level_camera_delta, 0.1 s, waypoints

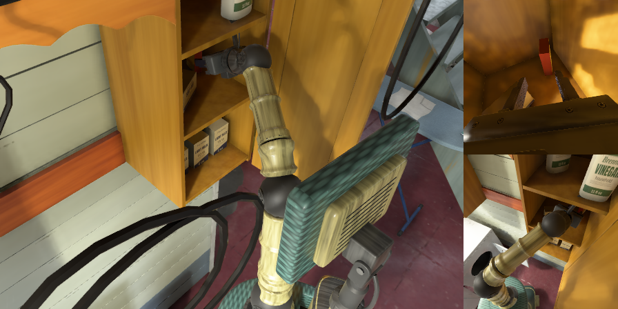R -26 610 972, -50 47 73, 82 0 57, 53. Camera 2366, 5 71 70, 100 -6 0

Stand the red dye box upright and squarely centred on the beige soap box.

R489507528502504500500
